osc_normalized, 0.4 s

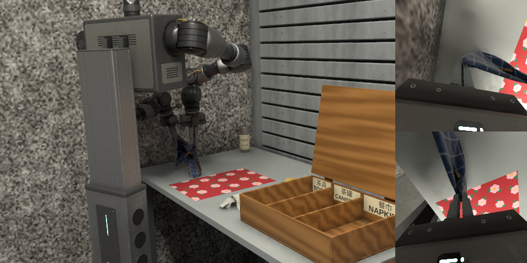R 384 -4 169, 4 4 -100, 82 -58 1, 7. L 460 164 148, 26 -12 -96, -43 -90 0, 2. Base. Camera -1255 -1229 639, 79 58 -21, 58 -81 -6

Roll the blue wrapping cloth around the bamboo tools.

[0.097, -0.047, -0.002, 0.000, 0.000, 0.000, 0.87, 0.098, -0.046, -0.008, 0.000, 0.000, 0.000, 1.00, 0.000, 0.000, 0.000]
